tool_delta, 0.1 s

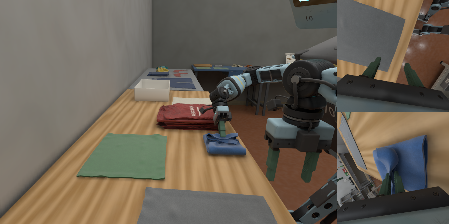R 248 395 913, -2 70 -71, 3 71 70, 11. L 264 269 418, 0 100 0, 100 0 -3, 65. Base. Camera 441, 1 30 95, 100 -2 0

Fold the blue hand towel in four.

R500496500500500500540 L500500500500500500500
